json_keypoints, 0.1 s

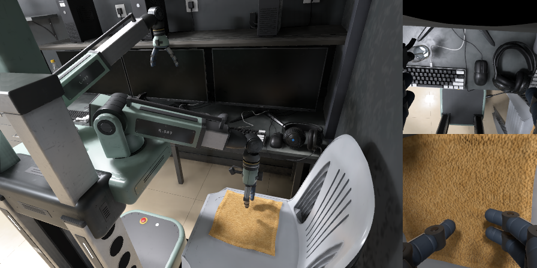R 146 -601 717, -24 0 -97, 97 0 -24, 34, tips 0 -25 145, 12 25 147, -12 26 147. L 634 -44 1112, 0 0 -100, 0 -100 0, 126, tips 0 75 145, 12 -74 147, -12 -74 147. Camera -469 -697 1433, 77 34 -54, 34 -93 -9
{"right": {"points": [174.3, -600.8, 833.8, 119.4, -600.4, 723.7, 171.8, -600.6, 710.8], "thumb": [0.0, -25.4, 145.4], "index": [11.5, 25.5, 146.8], "middle": [-11.5, 25.9, 146.7]}, "left": {"points": [634.5, -44.1, 1231.7, 634.5, -117.1, 1111.6, 634.5, 29.0, 1111.7], "thumb": [0.0, 75.2, 145.4], "index": [11.5, -74.1, 146.5], "middle": [-11.5, -74.1, 146.5]}}

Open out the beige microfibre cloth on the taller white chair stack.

{"right": {"points": [116.9, -600.0, 848.1, 64.0, -599.6, 737.1, 116.4, -599.7, 725.1], "thumb": [0.0, -25.7, 145.4], "index": [11.5, 24.7, 146.9], "middle": [-11.5, 25.6, 146.7]}, "left": {"points": [634.3, -44.0, 1231.7, 634.4, -117.1, 1111.8, 634.3, 29.0, 1111.7]}}
